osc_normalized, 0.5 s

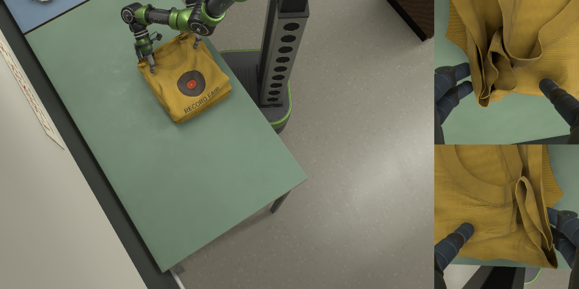R 291 40 886, 21 33 -92, 49 -85 -19, 77, tips 0 -47 146, 12 46 147, -12 48 147. L 480 149 885, 5 26 -97, -50 85 20, 76, tips 0 47 145, 12 -46 146, -12 -46 146. Base. Camera 196 1097 2715, 0 -30 -96, -100 4 -1

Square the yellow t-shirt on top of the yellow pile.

[0.020, -0.040, 0.008, -0.020, -0.004, 0.001, -0.03, 0.000, 0.053, -0.003, 0.000, -0.043, 0.002, 0.000, -0.045, -0.001, 0.022, -0.041, 0.007, -0.020, -0.010, 0.000, -0.21, 0.000, 0.000, 0.000, 0.000, 0.000, 0.000, 0.000, 0.000, 0.000, 0.000, 0.000, 0.000]
